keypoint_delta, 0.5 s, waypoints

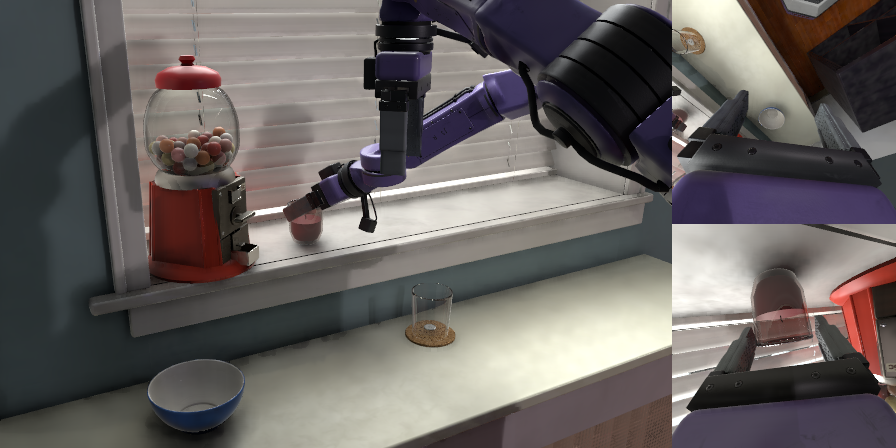R -61 377 1217, -70 53 48, -57 0 -82, 82. L 80 171 768, 0 100 0, -29 0 -96, 94. Camera 1273, 0 32 95, 100 0 0

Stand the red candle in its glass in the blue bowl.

R500486497490499484511499514 L500500500
